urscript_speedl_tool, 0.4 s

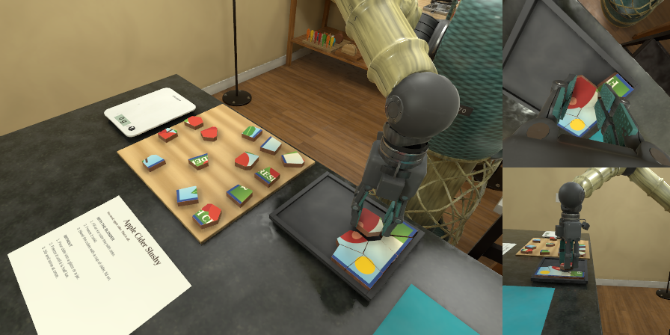R 227 449 358, 0 100 -1, 91 0 -41, 44. Camera 505, 0 68 73, 100 0 0

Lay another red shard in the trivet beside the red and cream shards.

speedl(in_tool([0.000, 0.001, 0.021, 0.00, 0.00, 0.00]), a=5)
rq_move(161)
